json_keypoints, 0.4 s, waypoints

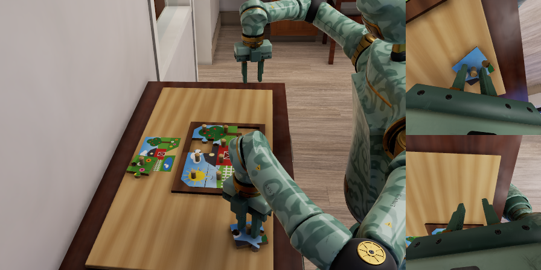R 435 -302 1028, -1 0 -100, -96 -26 1, 38. L 418 283 957, 0 -1 -100, -82 57 -1, 27. Base. Camera 399 927 1655, 14 -81 -57, -99 -14 -5
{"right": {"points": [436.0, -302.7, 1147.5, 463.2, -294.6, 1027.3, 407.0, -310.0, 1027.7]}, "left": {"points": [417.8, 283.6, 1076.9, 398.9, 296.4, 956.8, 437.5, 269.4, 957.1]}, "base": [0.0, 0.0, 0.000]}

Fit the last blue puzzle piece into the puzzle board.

{"right": {"points": [436.1, -302.7, 1147.5, 463.3, -294.6, 1027.3, 407.2, -310.1, 1027.6]}, "left": {"points": [417.1, 283.6, 1083.4, 409.2, 288.7, 963.3, 425.8, 277.1, 963.5]}}
